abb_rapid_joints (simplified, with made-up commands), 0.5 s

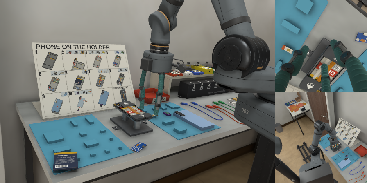R joints 10 59 22 131 -9 31 -77, 314 -286 87, 0 -1 -100, -2 100 -1, 58. Torso joints 745. Base. Camera 647 439 390, -34 -89 -30, -94 32 10
MoveAbsJ [9.5,59.1,21.6,131.2,-8.8,31.0,-77.0], v10, fine, tool0;
g_MoveTo 57.6;
Set_torso [745.2];
Set_base [0.0,0.0,0.0];

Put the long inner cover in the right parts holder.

MoveAbsJ [8.5,52.9,23.0,127.8,-8.1,33.4,-85.3], v100, fine, tool0;
Set_base [0.1,0.0,0.0];
